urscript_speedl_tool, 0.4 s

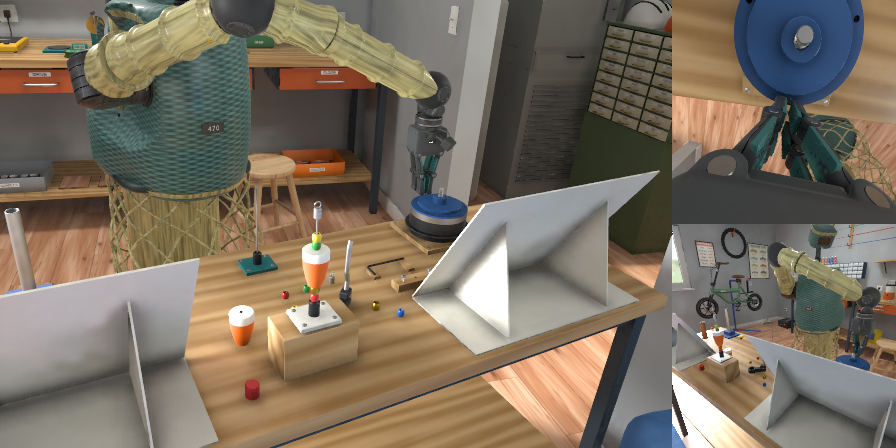R 234 516 1296, 1 100 -1, -95 1 -32, 6. Camera 613, 2 44 90, 100 -5 0

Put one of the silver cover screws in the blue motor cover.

speedl(in_tool([0.002, -0.012, 0.000, 0.01, -0.01, 0.50]), a=5)
rq_move(254)
